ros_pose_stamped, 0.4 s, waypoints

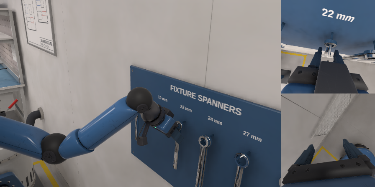R 521 -216 896, 39 0 -92, -65 -71 -27, 94. L 686 -191 1320, 67 1 -75, 0 -100 0, 40. Camera 154 -706 1732, 57 75 -33, 80 -60 0
right_pose: {position: {x: 0.5209, y: -0.2156, z: 0.8961}, orientation: {x: -0.908, y: 0.371, z: -0.182, w: 0.074}}
right_gripper: {position: 0.0940}
left_pose: {position: {x: 0.6858, y: -0.1907, z: 1.3201}, orientation: {x: -0.934, y: -0.002, z: -0.357, w: 0.002}}
left_gripper: {position: 0.0404}

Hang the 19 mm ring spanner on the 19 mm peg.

right_pose: {position: {x: 0.5206, y: -0.2155, z: 0.8962}, orientation: {x: -0.908, y: 0.371, z: -0.183, w: 0.074}}
left_pose: {position: {x: 0.7011, y: -0.1909, z: 1.3145}, orientation: {x: -0.934, y: -0.001, z: -0.358, w: 0.001}}
